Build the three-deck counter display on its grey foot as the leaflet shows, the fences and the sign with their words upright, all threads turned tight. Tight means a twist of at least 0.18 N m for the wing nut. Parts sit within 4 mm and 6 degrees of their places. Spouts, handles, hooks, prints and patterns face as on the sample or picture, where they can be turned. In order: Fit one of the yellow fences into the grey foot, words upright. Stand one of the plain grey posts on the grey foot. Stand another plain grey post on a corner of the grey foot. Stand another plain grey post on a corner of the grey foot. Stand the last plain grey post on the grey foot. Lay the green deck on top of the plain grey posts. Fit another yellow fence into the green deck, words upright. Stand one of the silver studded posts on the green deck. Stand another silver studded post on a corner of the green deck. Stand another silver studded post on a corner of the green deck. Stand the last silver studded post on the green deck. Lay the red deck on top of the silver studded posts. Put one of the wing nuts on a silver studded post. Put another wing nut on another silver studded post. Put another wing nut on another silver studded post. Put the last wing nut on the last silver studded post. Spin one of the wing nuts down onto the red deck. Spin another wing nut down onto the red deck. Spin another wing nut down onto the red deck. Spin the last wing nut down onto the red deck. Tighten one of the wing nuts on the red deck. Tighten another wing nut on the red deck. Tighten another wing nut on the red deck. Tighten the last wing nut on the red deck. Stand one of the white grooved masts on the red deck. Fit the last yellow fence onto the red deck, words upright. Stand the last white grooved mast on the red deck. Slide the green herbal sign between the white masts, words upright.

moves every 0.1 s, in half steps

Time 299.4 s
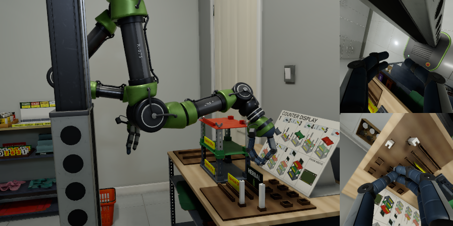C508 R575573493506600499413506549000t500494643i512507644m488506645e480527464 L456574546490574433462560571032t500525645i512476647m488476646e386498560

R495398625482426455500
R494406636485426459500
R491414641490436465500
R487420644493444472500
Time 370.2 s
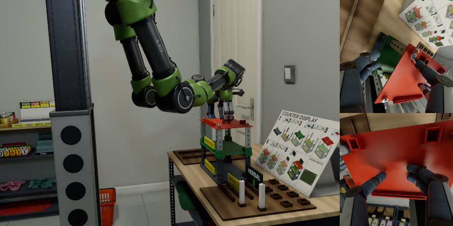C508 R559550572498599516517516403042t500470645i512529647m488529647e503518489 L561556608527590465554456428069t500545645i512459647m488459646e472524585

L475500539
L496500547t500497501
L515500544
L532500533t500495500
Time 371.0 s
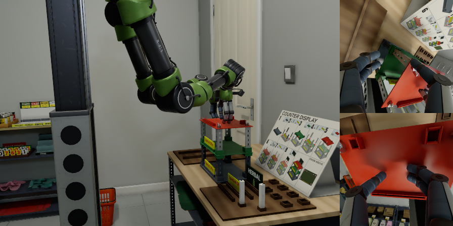C508 R559550572498599516517516403042t500470645i512529647m488529647e503518488 L568556615527590465554456428062t500538646i512459647m488459646e478521591

L512500457t500503500
L502500465t500504500
Lt500505500
Lt500505500
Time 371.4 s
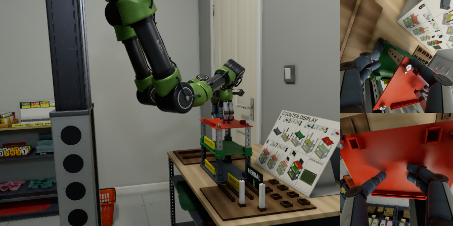C508 R559550572498599516517516403042t500470645i512529647m488529647e503518489 L568556610527590465554456428063t500539645i512459647m488459646e477522588

Lt500505500
hold
hold
Lt500503500
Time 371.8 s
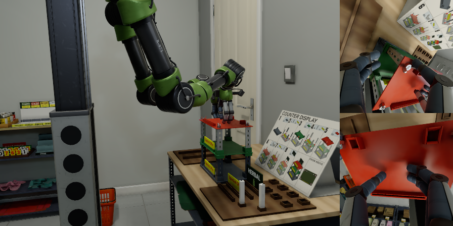C508 R559550572498599516517516403042t500470645i512529647m488529647e503518489 L568556610527590465554456428066t500542645i512459647m488459646e477522588

L499500496
L498500494
L495500491
L493500488
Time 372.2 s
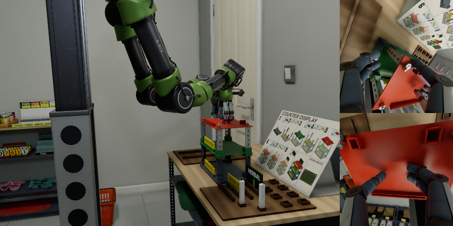C508 R559550572498599516517516403042t500470645i512529647m488529647e503518489 L568556609527590465554456428066t500543645i512459647m488459646e477522588

L490500488t500501500
L490500488
L488500489
L488500492
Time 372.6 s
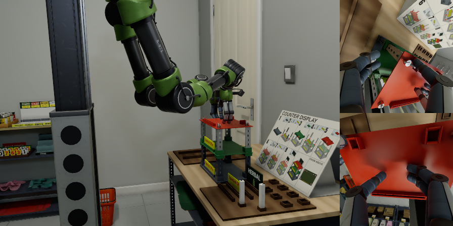C508 R559550572498599516517516403042t500470645i512529647m488529647e503518489 L566556608527590465554456428067t500543645i512459647m488459646e475523586

L485500494t500499500
L483500495
L483500498
Ri500505501 L483500498t500498500
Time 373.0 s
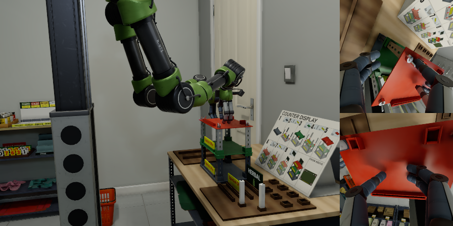C508 R559550572498599516517516403042t500470645i512529647m488529647e503518488 L564556607527590465554456428068t500545645i512459647m488459646e473524585

L483500501t500497500
L483500504t500495500
L483500508
Ri500506502 L485502510t500492500
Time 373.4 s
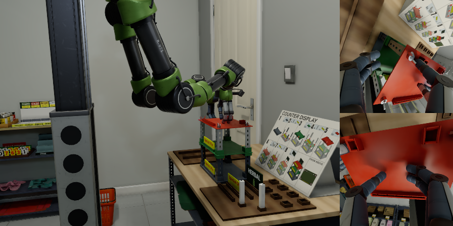C508 R559551572497599516517516403040t500470645i512528646m488528646e502518488 L562556607527590465554456428071t500547646i512459647m488459646e472524585

R499528496i500507502 L487502513t500491500
Rm500513504 L500500500500500500500t500489500
Ri500508502m500514504 L500500497t500487500
Ri500509502 Lt500486499
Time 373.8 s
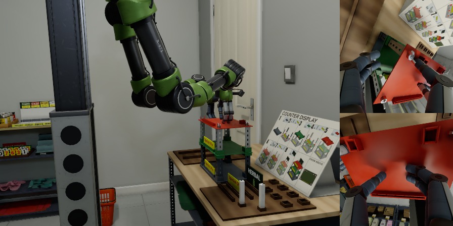C508 R559551572497599516517516403040t500470645i512527646m488527646e503518488 L562556607527590466554456428069t500545646i512459647m488459646e472524585

Lt500487499
Ri500510503m500515504
Rm500516504 Lt500488499
hold
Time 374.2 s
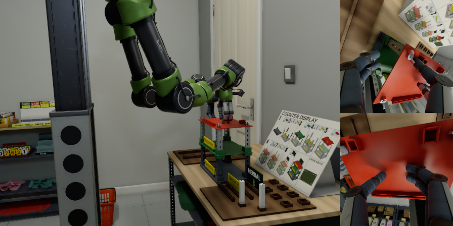C508 R559550572497599516517516403040t500470645i512527646m488528646e503518488 L562555607527590465554456428067t500543646i512459647m488459646e472524584

Ri500511502
Rm500516503
L497504500t500488498
Ri500511502m500517503 L500504497
Ri500511502 L502502496
